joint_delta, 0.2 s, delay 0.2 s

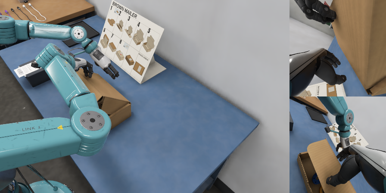R joints 73 22 -78 110 39 -81 59, 472 2 1000, 3 0 -100, 91 42 2, 70, tips 15 4 125, 21 89 125, 4 89 126. L joints 76 13 -85 45 113 -43 -83, 636 44 913, 34 -7 -94, -2 100 -9, 39, tips 15 -20 124, 21 -74 125, 4 -74 125. Torso joints 356. Base. Camera 219 -633 1597, 47 49 -73, 73 -68 0

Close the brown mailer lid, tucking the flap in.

R497503499500498504499499t500500500i500498501m500500500 L489491503489498507492508t500506500i500494500m500495500 B500500500
